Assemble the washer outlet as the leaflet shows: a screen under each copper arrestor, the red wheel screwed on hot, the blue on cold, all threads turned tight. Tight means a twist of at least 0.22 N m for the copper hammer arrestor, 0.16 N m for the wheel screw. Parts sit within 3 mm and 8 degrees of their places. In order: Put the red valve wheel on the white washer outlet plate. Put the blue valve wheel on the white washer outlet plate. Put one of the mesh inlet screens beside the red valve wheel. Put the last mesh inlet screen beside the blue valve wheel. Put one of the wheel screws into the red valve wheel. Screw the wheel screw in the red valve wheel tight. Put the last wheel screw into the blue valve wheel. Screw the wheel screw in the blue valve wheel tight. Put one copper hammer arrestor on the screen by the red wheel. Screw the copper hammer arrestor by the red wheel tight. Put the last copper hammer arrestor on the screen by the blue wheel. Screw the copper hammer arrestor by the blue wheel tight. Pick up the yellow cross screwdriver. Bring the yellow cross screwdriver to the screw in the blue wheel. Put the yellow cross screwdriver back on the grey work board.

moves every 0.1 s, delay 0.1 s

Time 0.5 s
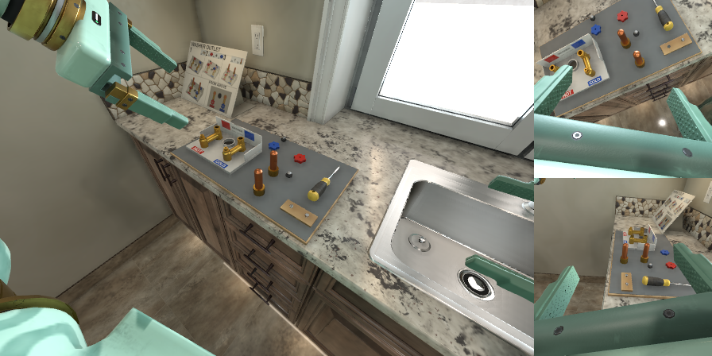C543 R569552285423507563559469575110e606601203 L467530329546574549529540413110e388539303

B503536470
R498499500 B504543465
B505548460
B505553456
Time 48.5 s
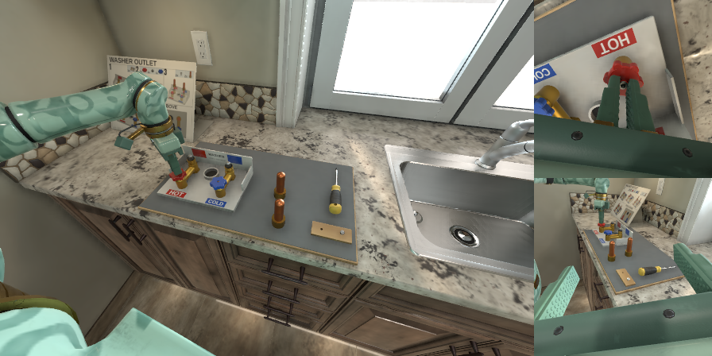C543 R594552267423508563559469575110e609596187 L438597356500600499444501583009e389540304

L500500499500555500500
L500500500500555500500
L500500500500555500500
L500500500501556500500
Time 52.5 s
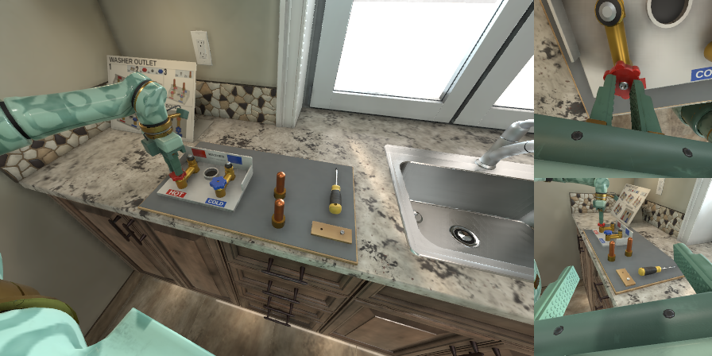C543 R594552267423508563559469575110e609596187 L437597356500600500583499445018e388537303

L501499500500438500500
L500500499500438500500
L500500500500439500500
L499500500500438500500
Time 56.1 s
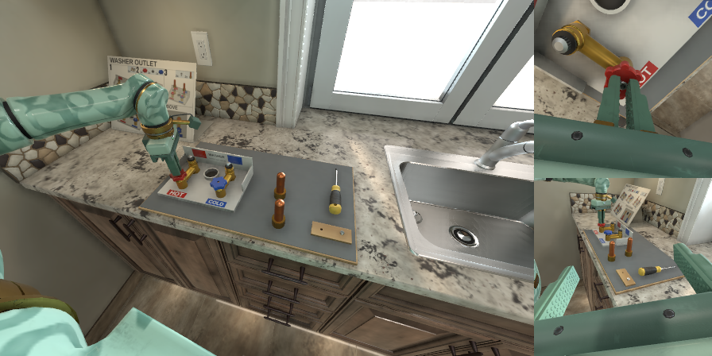C543 R594552267423508563559469575110e609596187 L437598357500600499504499400009e389537304

L500499501501559500500
L500499501500559500500
L500499501500555500500
L500499501500536500500
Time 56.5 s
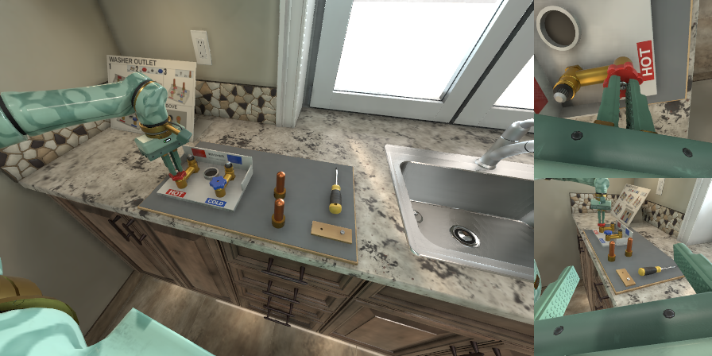C543 R594551267423508563559469575110e609596187 L437597356500600499428500430009e389534304

hold
hold
L500499501501500500500
hold
hold
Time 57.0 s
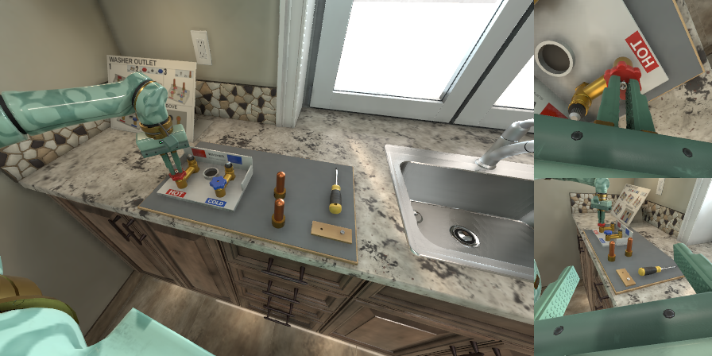C543 R594551267423508563559469575110e609596187 L437597356500600499410500457009e389534304

L500499501500475500510
L500499501500450500509
L500500500500437500500
L500500499501437500500
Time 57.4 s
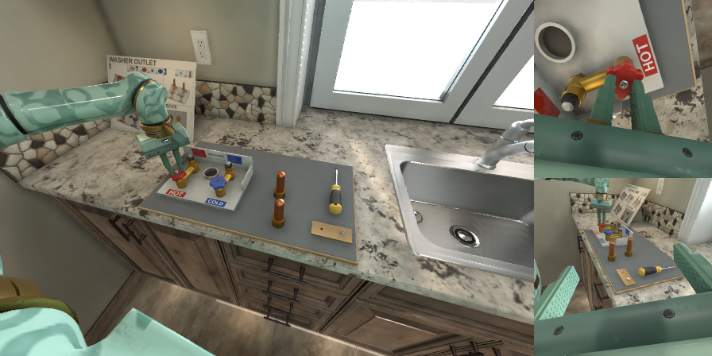C543 R594551267423508563559469575110e609596187 L437597357500600499429499430018e389535304

L499500499500437500500
L499500499500437500500e499500499
L500500500500437500500
L501499500501438500500
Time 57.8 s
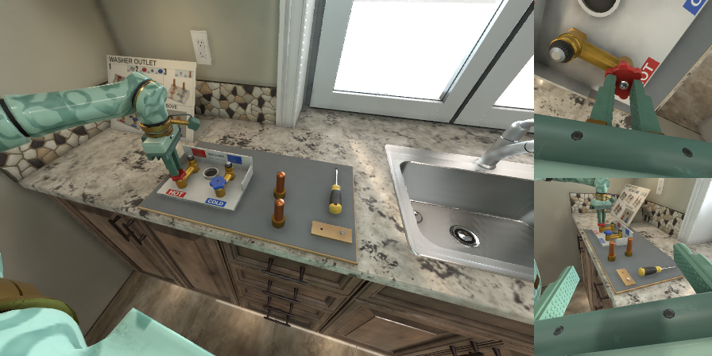C543 R594551267423508563559469575110e609596187 L437597356500600499511499401018e389536304

L500500499500437500500
L500500499500437499500
L499500500500437499500
L500499500500437500500
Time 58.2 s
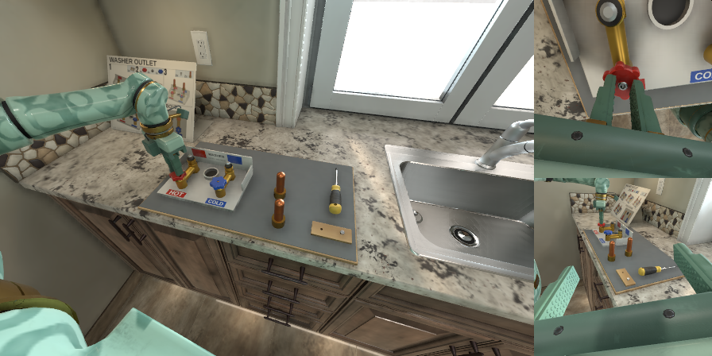C543 R594552267423508563559469575110e609596187 L437597356500600499585500447018e389537304

L500499500500437500500e499499499
L500500500500438500500
L500500500500437500500
L500500499500437500500
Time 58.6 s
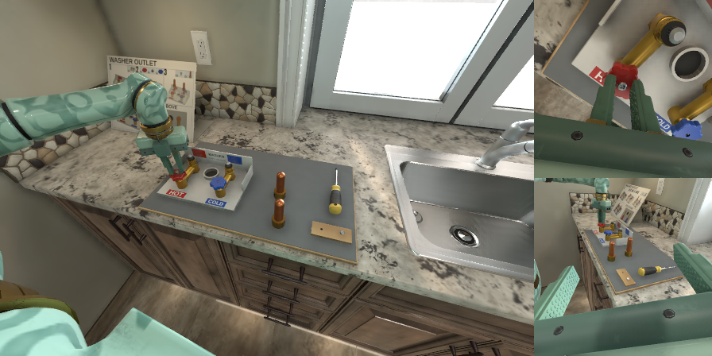C543 R594552267423508563559469575110e609596187 L437597357500600500594500533018e388538303

L500499499500437500500
L500500499500438500500
L500500499500438500500
L500500500500437500500
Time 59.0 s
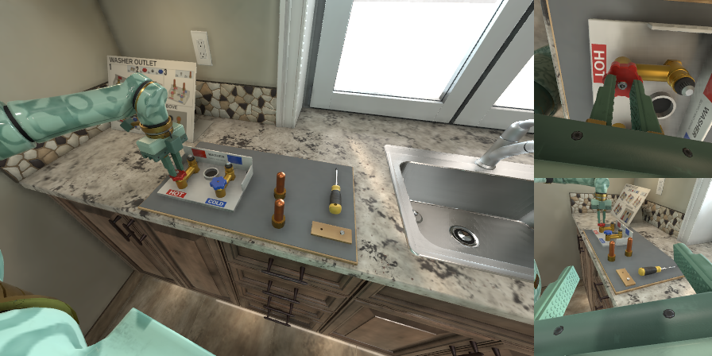C543 R594552267423508563559469575110e609596187 L437597356500600500533500594018e388540303

L500499500500437500500e500500500
L500500500500441499500
L500499500500462499500
hold
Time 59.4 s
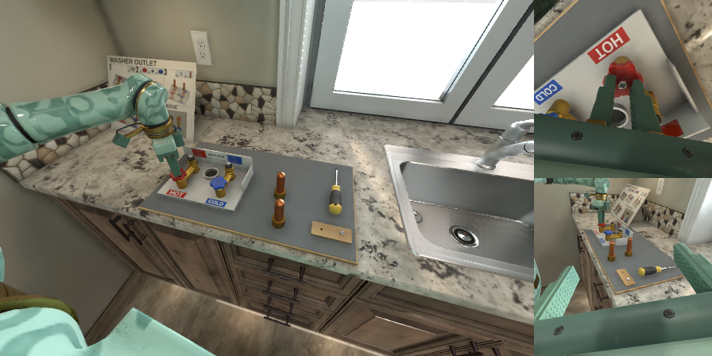C543 R594552267423508563559469575110e609596187 L437597357500600500448500585018e389540304

hold
hold
L500500499500525500482
L500500499500550500500
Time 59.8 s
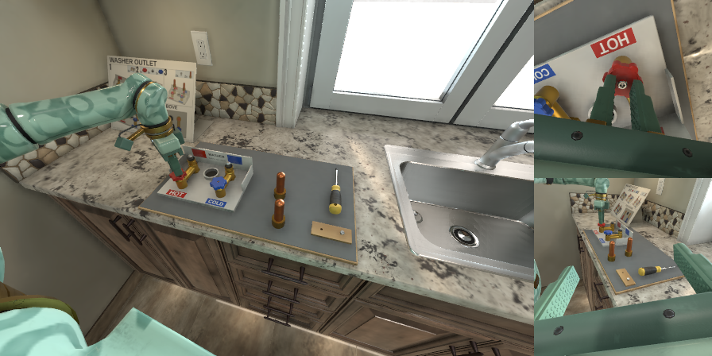C543 R594552267423508563559469575110e609596187 L437597357500600500437500578018e388541303

L500500500500562501500
L499500500500562501500
L499500500500563500500
L499500500500562500500
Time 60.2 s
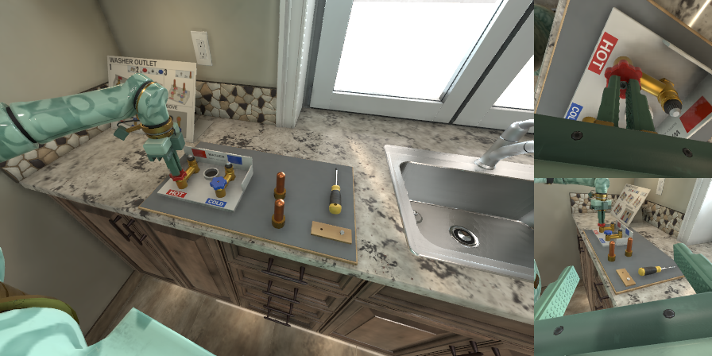C543 R594552267423508563559469575110e609596187 L437597357500600499511501599009e389540304

L499500501501563500500e499494499
L500500501501563500500
L500500501501563500500
L500500501500563500500
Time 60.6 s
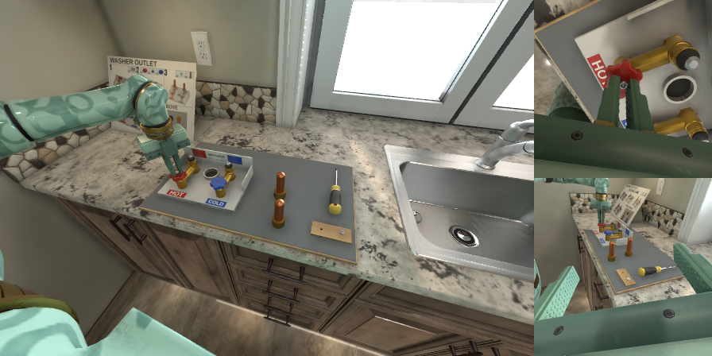C543 R594552267423508563559469575110e609596187 L437598357500600499584500554009e389539304

L500500501500562500500
L500500501501563500500
L500500501501563500500
L500500501501563500500
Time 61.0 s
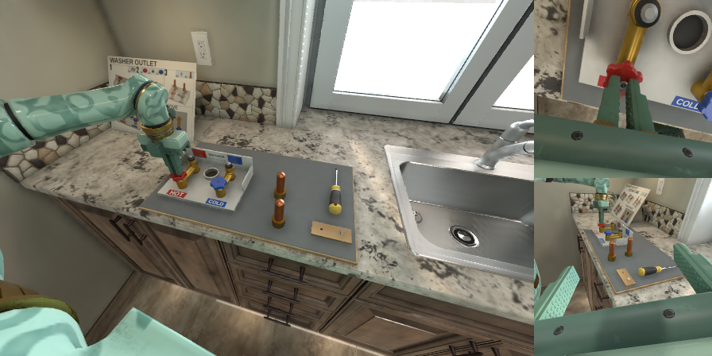C543 R594552267423508563559469575110e609596187 L437598357500600499595500468009e389538304

L500500501500563500500
L500500501500563500500e499495499
L500500501500563500500
L501500500501563500500
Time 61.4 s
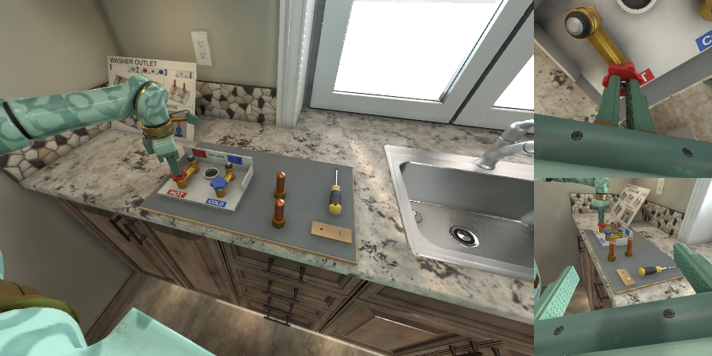C543 R594552267423508563559469575110e609596187 L437598357500600499534499406009e389537304

L501500500500563500500
L501500500500563500500
L501500500500563500500
L500500500500559500500
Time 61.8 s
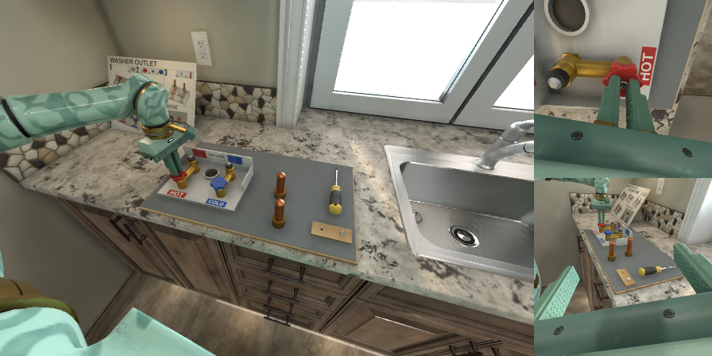C543 R594552267423508563559469575110e609596187 L437598357500600500447500415009e389536304

L500500500500538500500
L500500500500515500500
hold
hold
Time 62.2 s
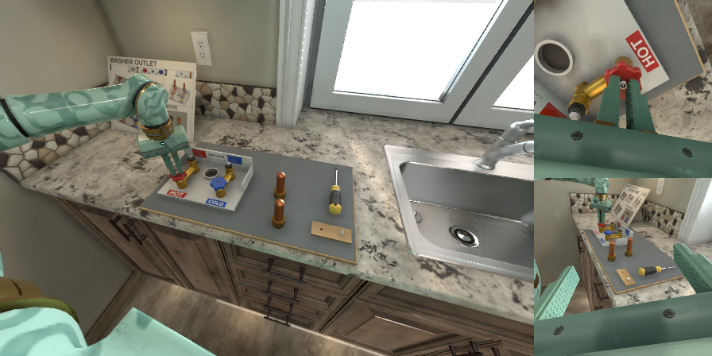C543 R594552267423508563559469575110e609596187 L437598357500600500410500457009e389536304

hold
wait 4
L501500500500475500510e500497501
L501500500500450500509
L500500500500439500500
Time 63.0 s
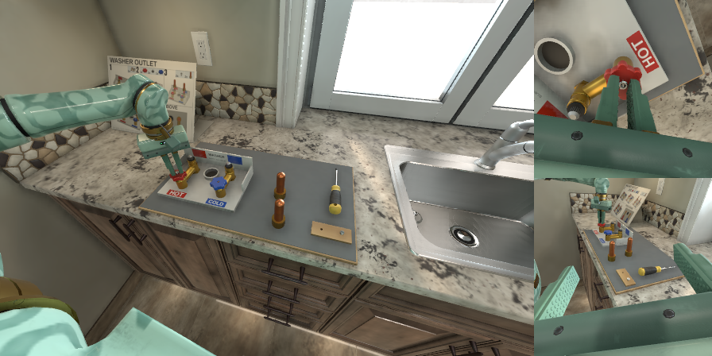C543 R594552267423508563559469575110e609596187 L437598357500600500416500446019e389535304

L500500499500438499500
L499499499500437499500
L500499499500437500500
L500500500500437500500
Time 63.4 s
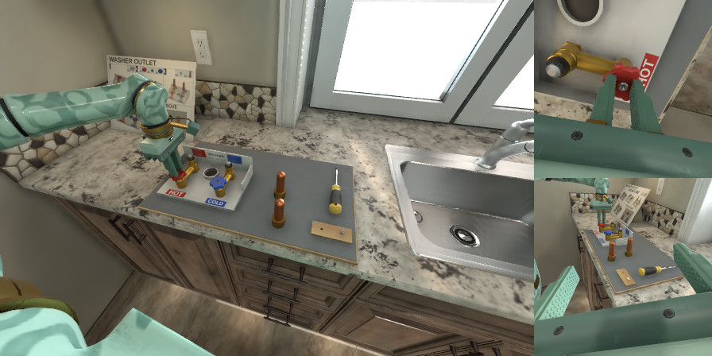C543 R594551266423508563559469575110e609596187 L437597356500600499489499401018e389536304

L500500500500438500500
L499500500500438500500e500500500
L500500500500437500500
L500499499500437500500
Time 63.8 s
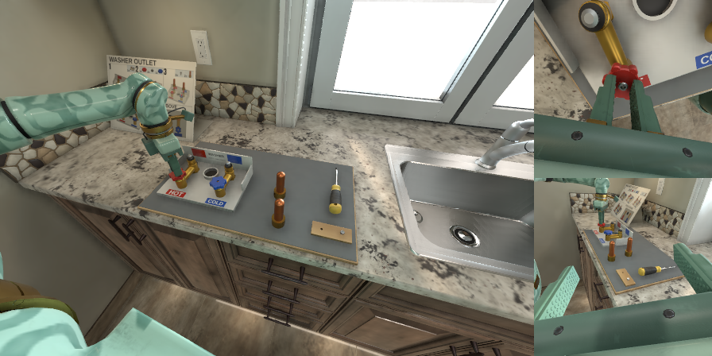C543 R594551267423508563559469575110e609596187 L437597356500600499571499429018e389537304

L500500499500437500500
L500500500500438500500
L500500500500437500500
L500499500500437500500
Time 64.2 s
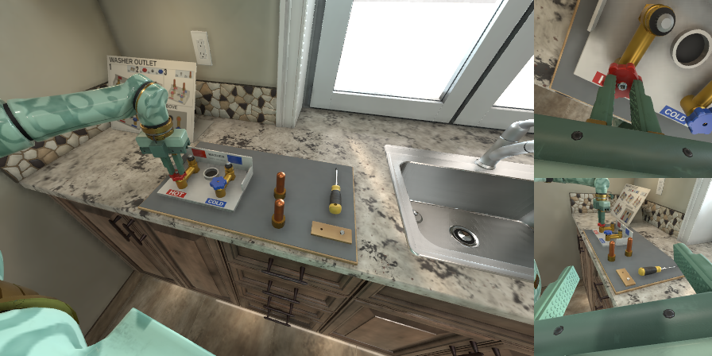C543 R594552267423508563559469575110e609596187 L437598356500600499599500512018e389538304

L500499499500438500500e499500499
L500500499500438500500
L500500499500437500500
L500500500500437500500
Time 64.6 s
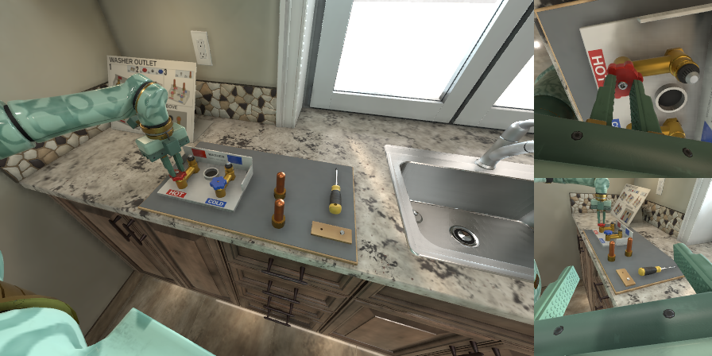C543 R594552267423508563559469575110e609596187 L438597356500600500553500585018e388539304

L500499500500437500500
L500500500500438500500
L500500500500441500500
L500500499500462500500
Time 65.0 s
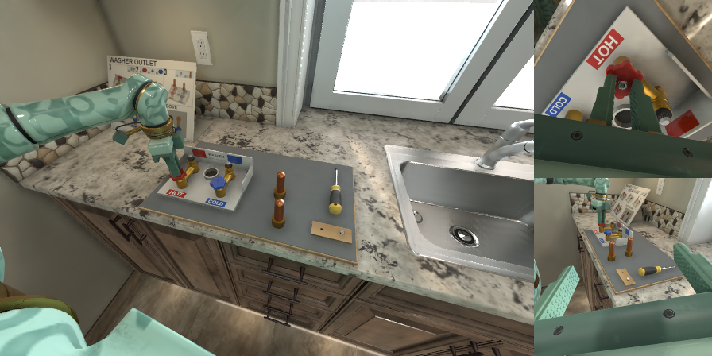C543 R594552267423508563559469575110e609596187 L438597357500600500467500594018e389541304

L500499499500485500500
hold
hold
L499500500500525500482e499495499
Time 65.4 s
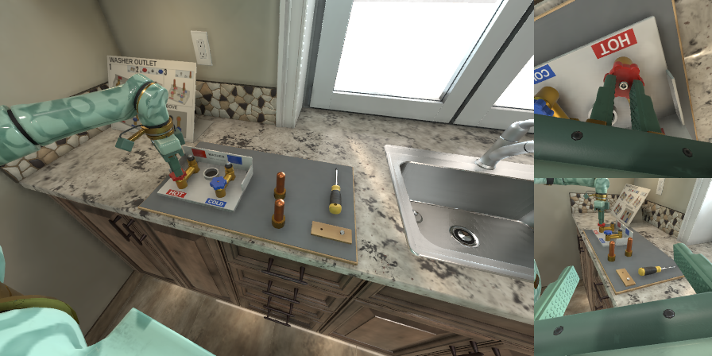C543 R594552267423508563559469575110e609596187 L438597356500600500437500578018e389541304

L499500500500550500500
L500500500500562500500
L500499500500563500500
L500499500500563500500
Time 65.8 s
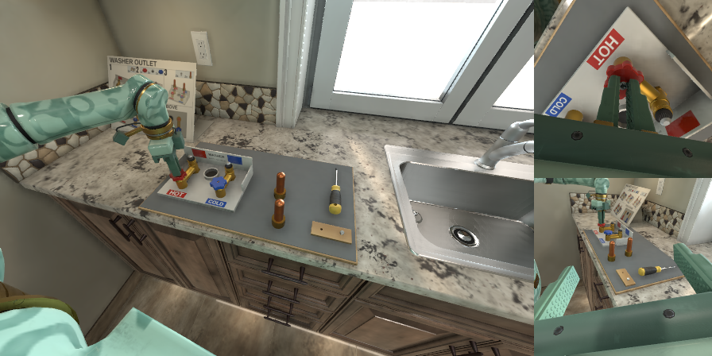C543 R594552267423508563559469575110e609596187 L437598357500600500488500599009e389540304

L500499500500562500500
L500499500500563500500
L500499500501563500500
L500499500501562500500
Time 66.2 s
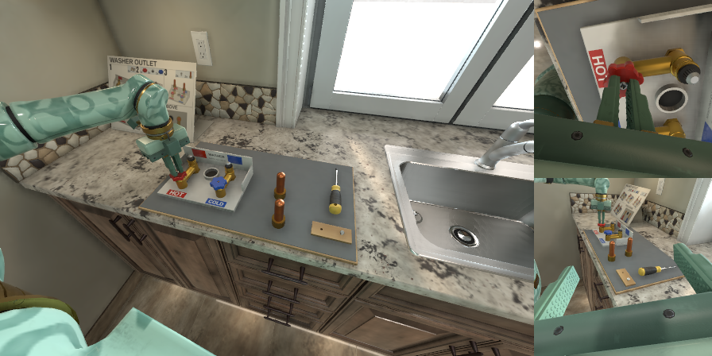C543 R594552267423508563559469575110e609596187 L437598356500600499571501571009e389539304

L500499500500563500500e499494499
L500499500500563500500
L500499501500563500500
L500499501500563500500
